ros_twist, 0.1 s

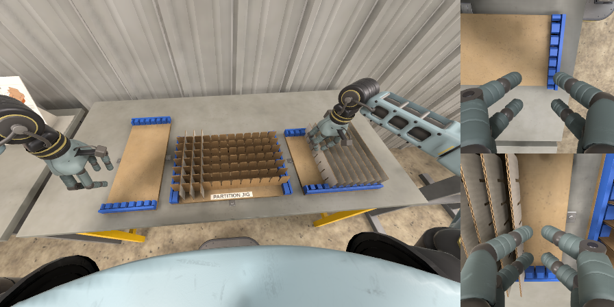R 453 -366 109, 0 0 -100, -1 100 0, 8, tips 18 -12 131, 19 12 131, -19 12 131, -19 -12 131. L 339 355 182, 0 0 -100, -100 -2 0, 34, tips 19 25 131, 19 -25 131, -19 -25 131, -19 25 131. Base. Head -4 57. Camera 122 -5 594, 54 -4 -84, -7 -100 0

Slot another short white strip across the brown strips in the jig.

right_twist: {linear: {x: -0.005, y: -0.072, z: -0.032}, angular: {x: 0.00, y: 0.00, z: 0.00}}
right_gripper: {position: 0.009}
right_thumb: {thumb_x: 0.000, thumb_y: 0.000, thumb_z: 0.000}
right_index: {index_x: 0.000, index_y: 0.000, index_z: 0.000}
right_middle: {middle_x: 0.000, middle_y: 0.000, middle_z: 0.000}
right_ring: {ring_x: 0.000, ring_y: 0.000, ring_z: 0.000}
left_twist: {linear: {x: 0.000, y: 0.000, z: 0.000}, angular: {x: 0.00, y: 0.00, z: 0.00}}
left_gripper: {position: 0.034}
left_thumb: {thumb_x: 0.000, thumb_y: 0.000, thumb_z: 0.000}
left_index: {index_x: 0.000, index_y: 0.000, index_z: 0.000}
left_middle: {middle_x: 0.000, middle_y: 0.000, middle_z: 0.000}
left_ring: {ring_x: 0.000, ring_y: 0.000, ring_z: 0.000}
cmd_vel: {linear: {x: 0.000, y: 0.000}, angular: {z: 0.00}}
head: {pan: 0.00, tilt: 0.00}
